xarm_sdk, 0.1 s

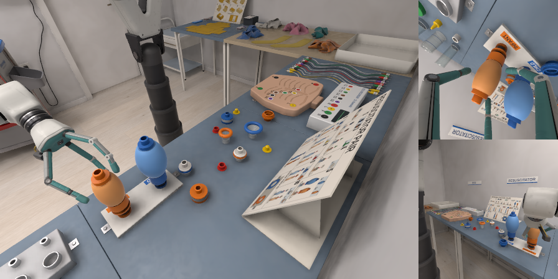R 427 -464 141, 78 17 -60, -21 98 -1, 96, tips 0 -54 200, 47 28 200, -47 27 199. Base. Camera 844 -485 540, -54 52 -67, 73 68 -6
arm.set_servo_cartesian([426.8, -464.1, 141.2, -179.1, 52.9, -166.9])
arm.set_gripper_position(465)
arm.move_thumb(0.0, -54.1, 199.8)
arm.move_index(46.7, 27.5, 199.9)
arm.move_middle(-47.3, 26.9, 199.0)
base.move(0.0, 0.0, 0.0)

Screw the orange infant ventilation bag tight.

arm.set_servo_cartesian([428.0, -466.2, 147.5, -169.9, 36.3, -151.1])
arm.set_gripper_position(466)
arm.move_thumb(0.0, -54.0, 199.9)
arm.move_index(46.6, 27.6, 199.9)
arm.move_middle(-47.7, 27.1, 199.0)
base.move(-0.1, 0.1, 0.0)
